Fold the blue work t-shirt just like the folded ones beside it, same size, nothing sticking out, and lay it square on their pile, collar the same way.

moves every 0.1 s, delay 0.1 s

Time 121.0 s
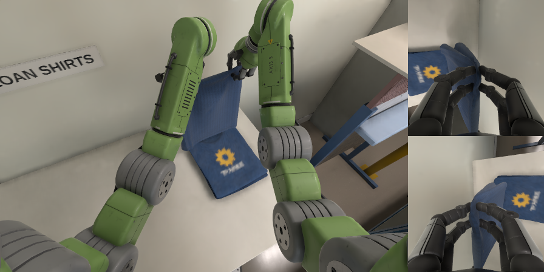C556 R528618404481590540539544419002t518489645i518507643m482509644r482490645e544601312 L482618382480590540461455581001t519510645i518493644m482492644r482509645e469602295 E500556

R496501521502500501500 L496501520502499500500
R496501520502500501500 L496501520502500501500
R496502520502499501500 L496502519502500501500
R495504520503499501500 L495504519502500501500
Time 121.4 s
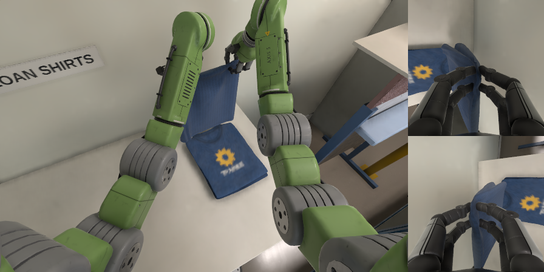C556 R527619413479589541539546420002t518489645i518507643m482509644r482490645e544597317 L480619390479589541461454580001t519510645i518493644m482492644r482509645e470601300 E500556

R494505521503500501500 L494505520503499501500
R493507522503500501500 L494508521
R493510521 L494510520502500500500
R495513517502500501500 L494513516502500500500
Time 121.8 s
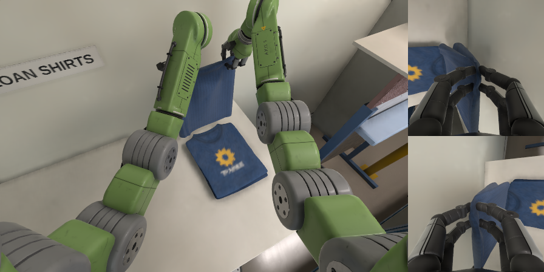C556 R524623424478588543540548422002t518489645i518507643m482509644r482490645e543591323 L478623401477588543460452578001t519510645i518493644m482492644r482509645e470600307 E500556

R496514512502500501500 L495514511502500500500
R498514505 L498515504
R499514499 L500515499
R500514496 L500514497
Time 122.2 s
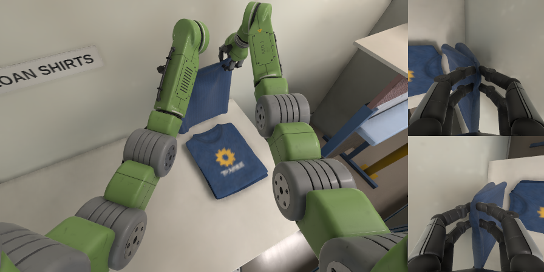C556 R523629428477587544540549423002t518489645i518507643m482509644r482490645e543590324 L477629404477587544460451577001t519510645i518493644m482492644r482509645e469603307 E500556

R500513497 L500513498
R500511498 L499511499
R500510498 L499509499
R500506498 L500507498
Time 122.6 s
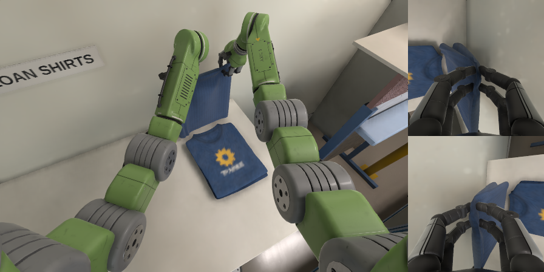C556 R523635428477587544540550423002t518489645i518507643m482509644r482490645e543593324 L477635404477587544460450577001t519510645i518493644m482492644r482509645e469606307 E500556

R500503498 L500503498
L500500498
hold
hold
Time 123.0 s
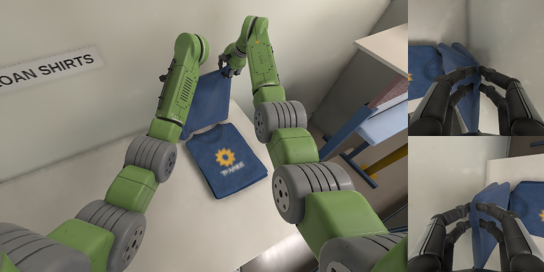C556 R523637428477587544540550423002t518489645i518507643m482509644r482490645e543595323 L477637404477587544460450577001t519510645i518493644m482492644r482509645e469607306 E500556

hold
hold
hold
hold
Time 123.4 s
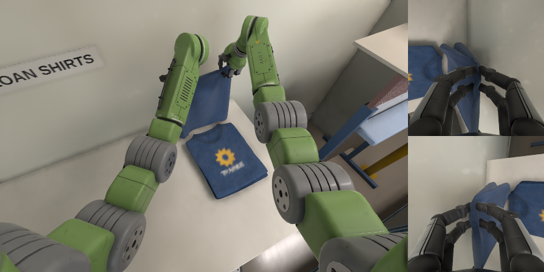C556 R523637428477587544540550423002t518489645i518507643m482509644r482490645e543595324 L477636404477587544460450577001t519510645i518494644m482492644r482509645e469607306 E500556

hold
hold
hold
hold
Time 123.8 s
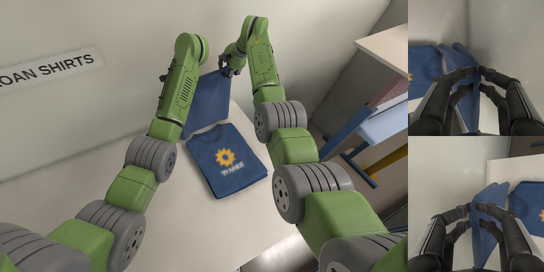C556 R523637428477587544540550423002t518489645i518507643m482509644r482490645e543595324 L477636404477587544460450577001t519510645i518494644m482492644r482509645e469607306 E500556

hold
hold
hold
hold
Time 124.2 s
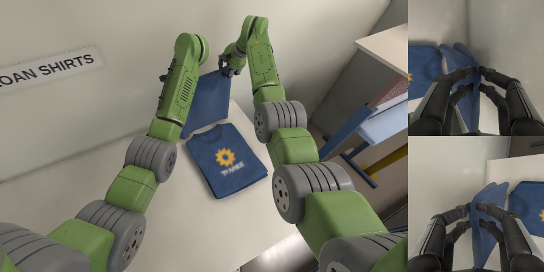C556 R523637428477587544540550423002t518489645i518507643m482509644r482490645e543595323 L477636404477587544460450577001t519510645i518494644m482492644r482509645e469607306 E500556

hold
hold
hold
hold
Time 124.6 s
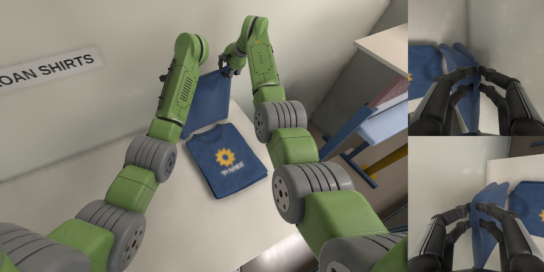C556 R523637428477587544540550423002t518489645i518507643m482509644r482490645e543595323 L477636404477587544460450577001t519510645i518494644m482492644r482509645e469607306 E500556

hold
R500499497 L500500497
R501500496 L500500496
R502501493 L502501494
R503501491499500500500 L503502492
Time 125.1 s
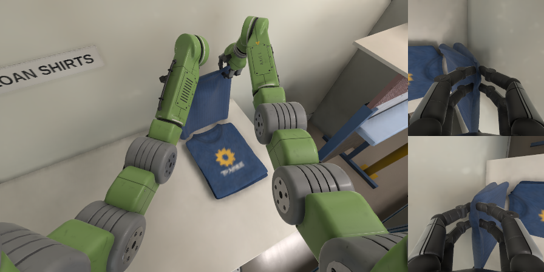C556 R523637427477587544540550423002t518489645i518507643m482509644r482490645e543595323 L477637404477587544460450577000t519510645i518494644m482492644r482509645e469608306 E500556

R505503489 L504503489499500500500
R506503487499500499500 L505503487498500499500
R507505484498500499500 L506504485498500499500
R508504482498500499500 L507504483498500499500
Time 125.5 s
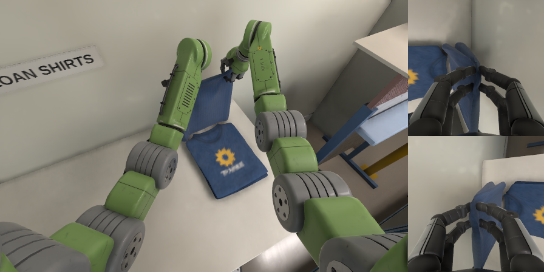C556 R525639423478588543540548422002t518489645i518507643m482509644r482490645e544600321 L479639399478588543460452578000t519510645i518494644m482492644r482509645e469610304 E500556

R508503480498500499500 L509503481498500499500
R509502478497500499500 L510502479498500499500
R510502478497500499500 L510502477498500499500
R511502478498501499500 L511502477497500499500
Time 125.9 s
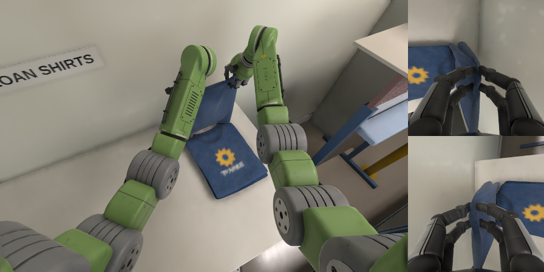C556 R530641414479589540541545421002t518489645i518507643m482509644r482490645e546607314 L484640390480589540459455579000t519510645i518494644m482492644r482509645e470613297 E500556

R511502477498501499500 L511502478497500499500
R510502478497500499500 L510502478498500499500
R510503479497500499500 L510503479498500499500
R509504480497500499500 L509505480497500499500
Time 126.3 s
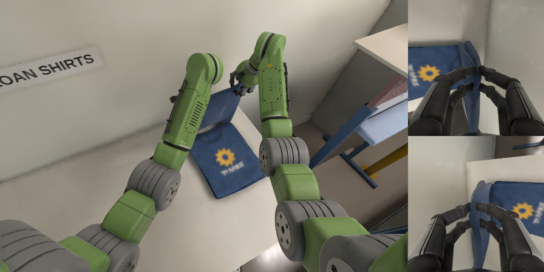C556 R535642404481591537541542419002t518489645i518507643m482509644r482490645e548613309 L489642381481591537458458581000t519510645i518494644m482492644r482509645e471615292 E500556

R509507481497500499500 L509508481
R509510482498500499500 L508510482498500499500
R508513482498500499500 L508513482497500499500
R508515482498500499500 L508514482
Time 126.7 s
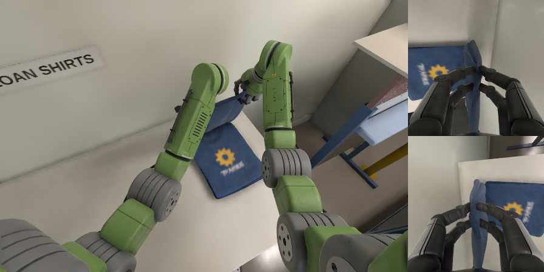C556 R539647397482592534542539418002t518489645i518507643m482510644r482490645e549617303 L493647373482592534458462582000t519510645i518494644m482492644r482509645e471618288 E500556

R508516482498500499500 L507515482498500499500
R507515483498500499500 L507516482498500499500
R507515483497500499500 L508515483498500499500
R507515483r500532481 L507515484498500499500
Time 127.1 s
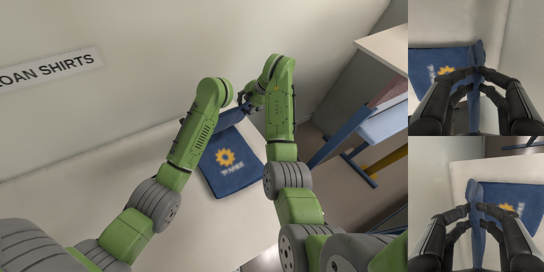C556 R543654390483593532543536417002t518489645i518507643m482510644r482490645e550622297 L497654366483593532457464583000t519510645i518494644m482492644r482509645e471622283 E500556

R507515484498500499500 L507515484498500499500
R507515484498500499500 L507515484498500499500
R507514485498500499500 L506514485498500499500
R506513486 L506513486
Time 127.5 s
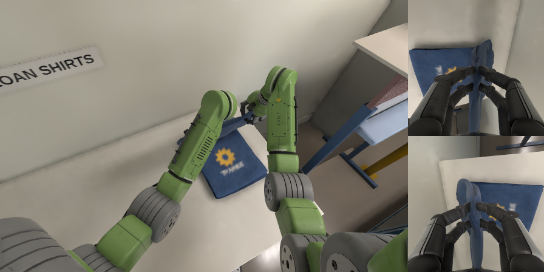C556 R546661383484594529544533416002t518489645i518507643m482510644r482490645e551627292 L500661360484594529457467584000t519510645i518494644m482492644r482509645e470626279 E500556

R505511488499501499500 L505512488499501499500
R504509490 L503510490
R503507493499500499500 L502508492499500499500
R502506494 L502506493
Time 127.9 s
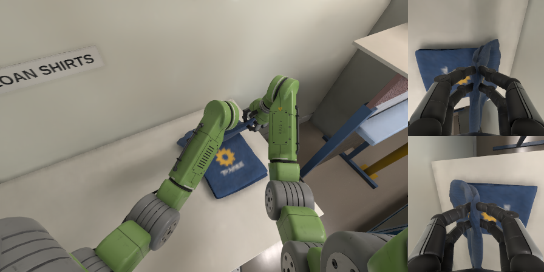C556 R548665380485595528543532416002t518489645i518507643m482510644r482490645e551629289 L502665356485595528457468584000t519510645i518494644m482492644r482509645e470628277 E500556

R501504495 L502503496
R500502496 L501502497
hold
hold
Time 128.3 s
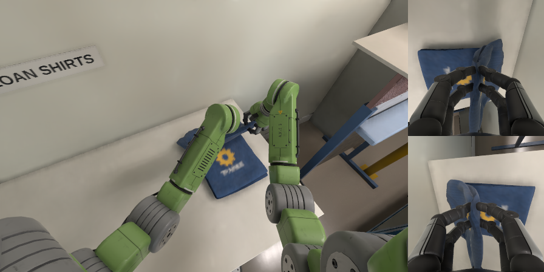C556 R549667378486595528544531416002t518489645i518507643m482510644r482490645e552630287 L503667354486595527457469585000t519510645i518494644m482492644r482509645e469629276 E500556

hold
hold
hold
L498499499
hold
L499499499
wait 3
R499497500 L499497500
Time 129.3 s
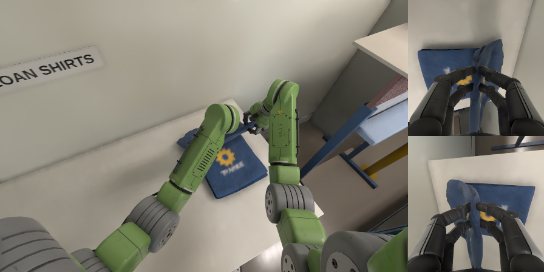C556 R549667378486595528544531416002t518489645i518507643m482510644r482490645e552630287 L502667354486595527456469585000t519510645i518494644m482492644r482509645e469629276 E500556

R499495500 L499495500
R498492501 L498492501
R498489502 L497490502
R497485504501500501500 L496485504501500501500
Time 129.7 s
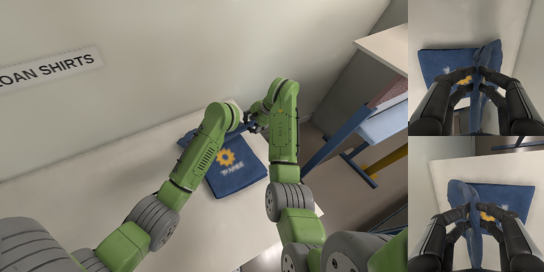C556 R548665379486595528544531416002t518489645i518507643m482510644r482490645e552629288 L502665355486595527456469585000t519510645i518494644m482492644r482509645e470628276 E500556

R495482505 L496482505
R495478506501500501500 L495479505501500501500
R494475506502500501500 L494476506502500501500
R493472507502500501500 L494472507503500501500
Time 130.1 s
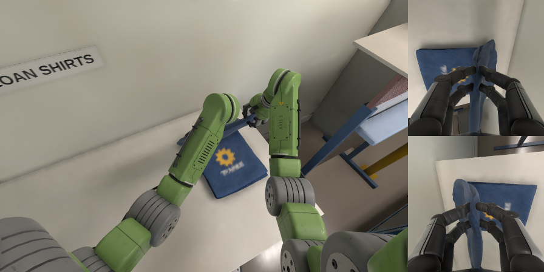C556 R547658381484594529543533416002t518489645i518507643m482510644r482490645e551626291 L500658358485595529457467584000t519510645i518494644m482492644r482509645e470625278 E500556

R493470507502500501500 L493469506503499501500
R492468507503500501500e500493508 L492468506503499502500e502481506
R491467506504499502500 L492467505503499502500
R490465505504499502500 L491466503504499502500
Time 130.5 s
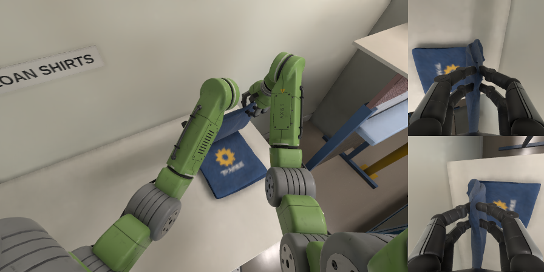C556 R544646385483593533543537418002t518489645i518507643m482510644r482490645e551622295 L498645361483593533457463582000t519510645i518494644m482492644r482509645e471619281 E500556

R489466504504499502500 L489466502504499503500
R487469503504499503500 L488469501504499503500
R485472502504498503500 L487472499504498502500
R483477501503498502500 L486478497503498502500
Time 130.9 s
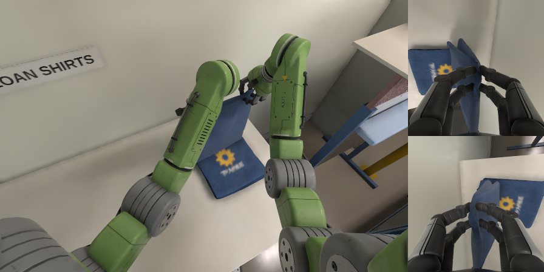C556 R539631388479590538543543421002t518489645i518507643m482510644r482490645e550617299 L493631363479590538457457579000t519510645i518494643m482492644r482509645e471612281 E500556

R482481499502498501500 L484482494502498501500
R478483497502497501500 L480484492501497501500
R473485495502497501500 L477485490501497501500
R471487493501497501500 L475488488501497501500
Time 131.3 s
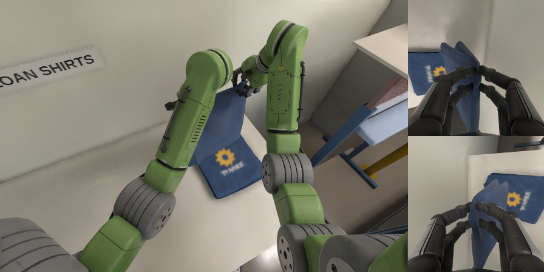C556 R531623388476588540545547424002t518489645i518507643m482510644r482490645e547614301 L486623361476588540455453576000t519510645i518494643m482492644r482509645e469609279 E500556

R472490491501497501500e489493498 L474490487501497501500e491505495
R474492491501497501500e490495497 L476492488501497501500
R477494492r500532480e490497498 L480495489500497501500e496502498
R482497493500498500500 L483497491500497501500e494503496
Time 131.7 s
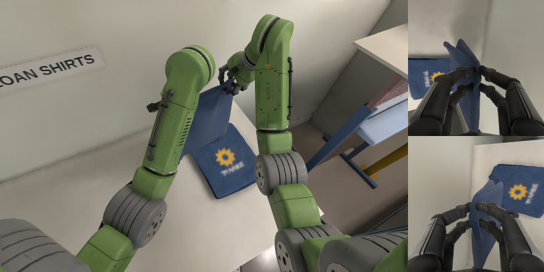C556 R518618385473587540548549427002t518489645i518507643m482510644r482490645e542611300 L475618356474587541452451573000t519510645i518494643m482492644r482509645e464610275 E500556

R486498494500498500500 L487499492e496503496
R490498496 L491499494
R494499497 L494499496499499500500
hold
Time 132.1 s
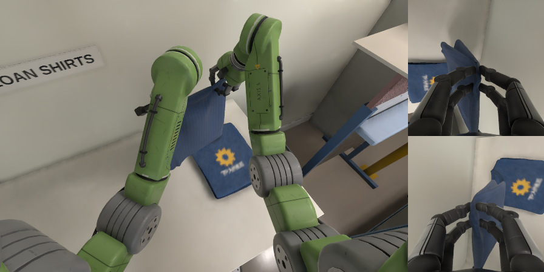C556 R512617383472588540550548428002t518489645i518507643m482510644r482490645e540611299 L469617353472587540450451572000t519510645i518494643m482492644r482509645e462611273 E500556

R499499498500499500500
hold
hold
hold
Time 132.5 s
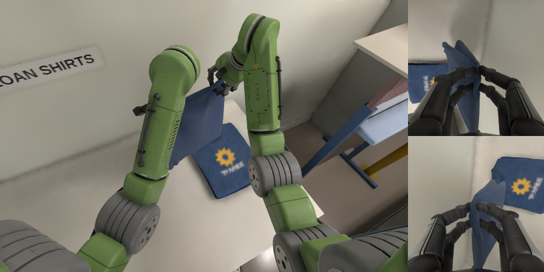C556 R511617383472588539551548429002t518489645i518507643m482510644r482490645e539611299 L469617353472588539450452572000t519510645i518494643m482492644r482509645e462610273 E500556

hold
L500499498
hold
hold
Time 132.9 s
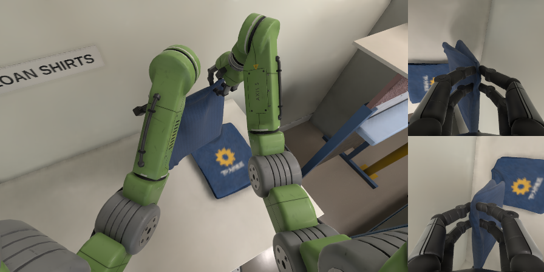C556 R511617383472588539551548429002t518489645i518507643m482510644r482490645e539611299 L469617353472588539450452572000t519510645i518494643m482492644r482509645e462610273 E500556

hold
hold
hold
L500499498501500500500
B500500502
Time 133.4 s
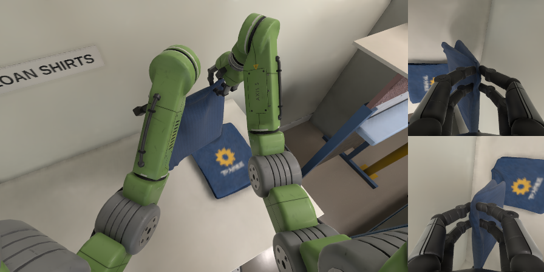C556 R511617383472588539551548429002t518489645i518507643m482510644r482490645e539611299 L469617353472588539450452572000t519510645i518494643m482492644r482509645e462610273 E500556

B499502507
B498504516
R499499498 B496506525
B495508534
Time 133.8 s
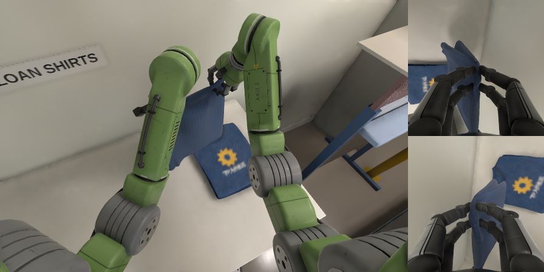C556 R511617383472588539551548429002t518489645i518507643m482510644r482490645e537611299 L469617353472587540450451572000t519510645i518494643m482492644r482509645e460611272 E500556

B493510542
B492512550
B491513557
B491514563
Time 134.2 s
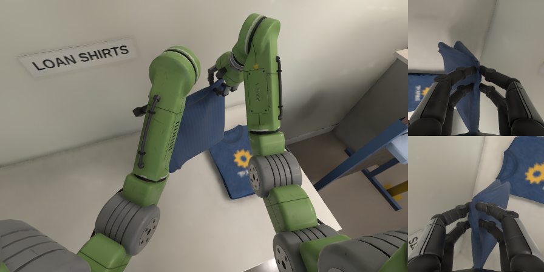C556 R511617383472588539551548429002t518489645i518507643m482510644r482490645e537611299 L469617353472587540450451572000t519510645i518494643m482492644r482509645e460611271 E500556

B489515568
B488516572
B488517576
B488518579
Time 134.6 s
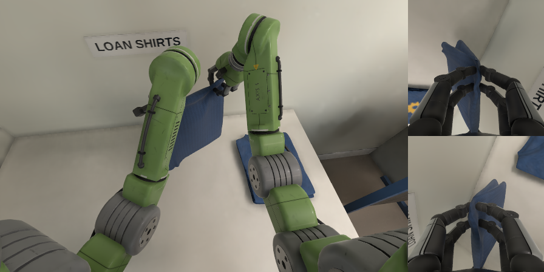C556 R511618383472588539550548428002t518489645i518507643m482510644r482490645e539611298 L469617353472587540450452572000t519510645i518494643m482492644r482509645e462611272 E500556

B487519580
B487519581
L500499498 B487518580
B488517578
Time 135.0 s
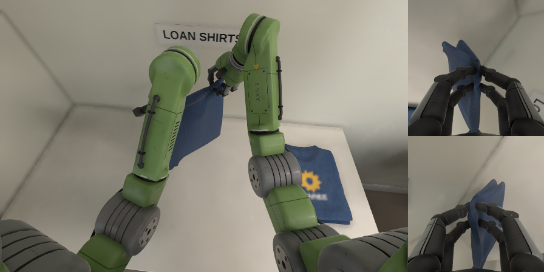C556 R512617383472588539550548428002t519489645i518507643m482510644r482490645e537611299 L469617353472587540450452572000t519510645i518494643m482492644r482509645e460611271 E500556

B488517576
B488517573
B489516568
B490514563
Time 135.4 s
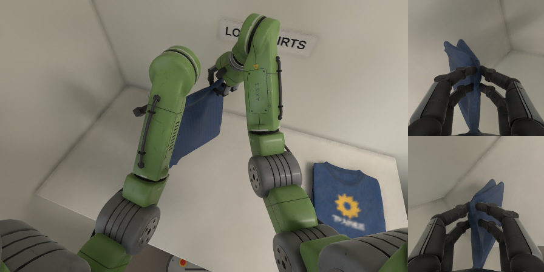C556 R512617383472588539550548428002t519489645i518507643m482510644r482490645e540611299 L469617353472587540450452572000t519510645i518494643m482492644r482509645e462611273 E500556

B491512557
B493511549
B494510542
B495508534
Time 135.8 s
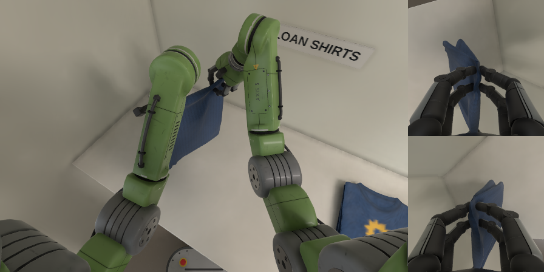C556 R512617383472588539551548428002t519489645i518507643m482510644r482490645e540611299 L470617353473587540450452572000t519510645i518494643m482492644r482509645e463611273 E500556

B496506525
B498504516
B499502508
hold
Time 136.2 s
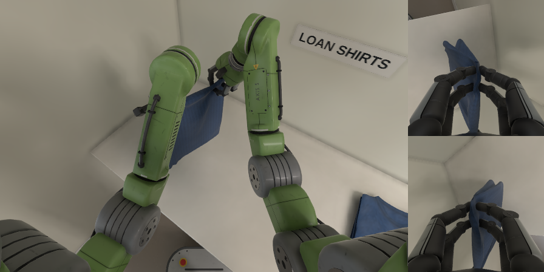C556 R512617383472588539550548428002t519489645i518507643m482510644r482490645e540611299 L469617353472587540450452572000t519510645i518494643m482492644r482509645e463611273 E500556

hold
hold
hold
hold
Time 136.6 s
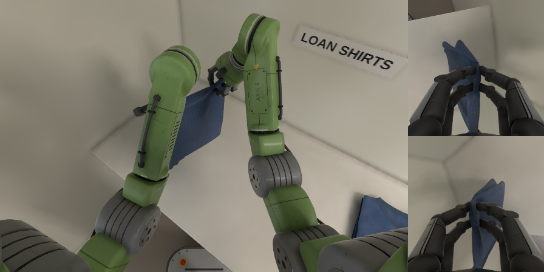C556 R511617383472588539550548428002t519489645i518507643m482510644r482490645e539611299 L469617353472587540450451572000t519510645i518494643m482492644r482509645e462611273 E500556

hold
hold
hold
hold
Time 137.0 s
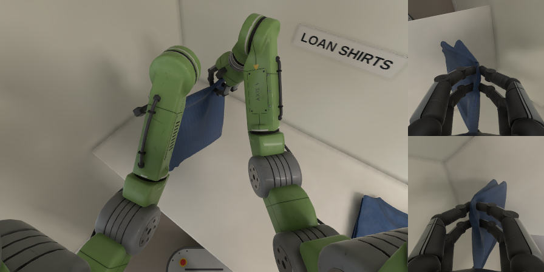C556 R512617383472588539550548428002t519489645i518507643m482510644r482490645e540611299 L469617353472587540450451572000t519510645i518494643m482492644r482509645e462611273 E500556

hold
hold
hold
hold
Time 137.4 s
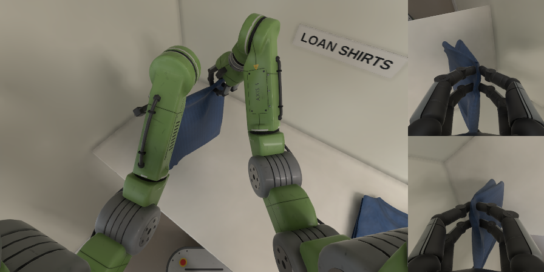C556 R512617383472588539550548428002t519489645i518507643m482510644r482490645e539611299 L469617353472587540450451572000t519510645i518494643m482492644r482509645e462611273 E500556

hold
hold
hold
hold
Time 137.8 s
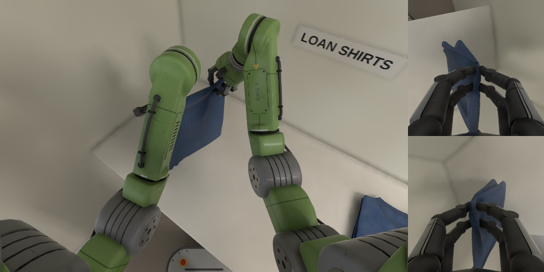C556 R512617383472588539550548428002t519489645i518507643m482510644r482490645e540611299 L469617353472587540450451572000t519510645i518494643m482492644r482509645e462611273 E500556

hold
hold
hold
hold
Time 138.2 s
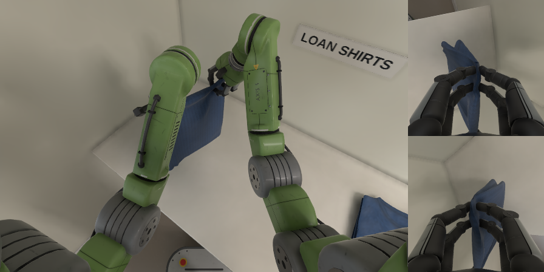C556 R512617383472588539550548428002t519489645i518507643m482510644r482490645e540611299 L469617353472587540450451572000t519510645i518494643m482492644r482509645e462611273 E500556

hold
hold
R499500499 L500500498
R499502500499499499500 L500502498499499499500
R497504501498498498500 L499504498498498498500
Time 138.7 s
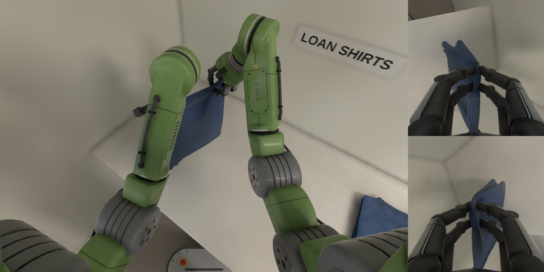C556 R511618383472588539551548428002t519489645i518507643m482510644r482490645e539611299 L469618353473588539449452572000t519510645i518494643m482492644r482509645e462611273 E500556

R495506502498498498500 L499506498498498498500
R494508502497497497500 L498509498497497498500
R494510503496496497500 L498511497495496497500
R494512503496496496500 L499512497495496496500
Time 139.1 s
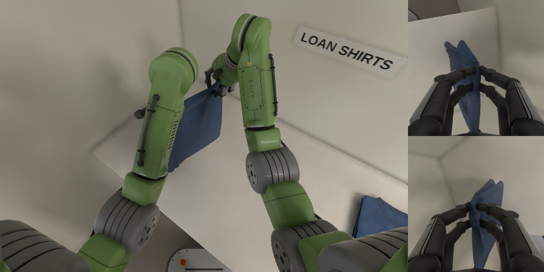C556 R509621384474590534555543428002t519489645i518507643m482510644r482490645e538610301 L469621353474590534445457572000t519510645i518494643m482492644r482509645e461611274 E500556

R494513503495496496500 L499513497495496495500
R495513501495495496500i500472484 L498514496495495495500
R497514499496495496500 L499514496495495496500
R498514498496496495500 L501514495495496496500
